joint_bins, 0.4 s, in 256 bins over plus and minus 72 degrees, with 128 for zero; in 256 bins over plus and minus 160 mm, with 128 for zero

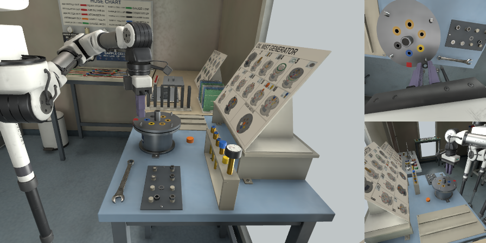R joints -80 104 64 136 61 97 111, 531 37 997, 0 0 -100, 13 -99 0, 14. Torso joints 575. Camera 485 -579 1237, 26 88 -40, 96 -26 5

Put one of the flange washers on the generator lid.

128 127 131 130 131 126 127 31 128
